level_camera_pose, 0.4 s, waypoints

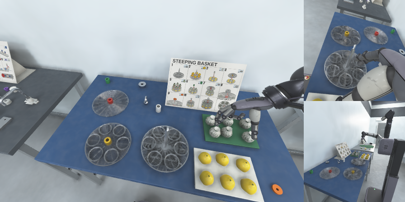R 249 348 201, -18 87 -46, -83 12 55, 81, tips 13 -11 103, 20 89 104, 5 90 105, -9 34 55. Base. Head 10 48. Camera 665, 0 74 67, 100 0 0
R562587300482587454417512555081t500500500i500500500m500500500r500500500 B500500500 E500500

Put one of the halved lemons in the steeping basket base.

R583580304493599486452509587081
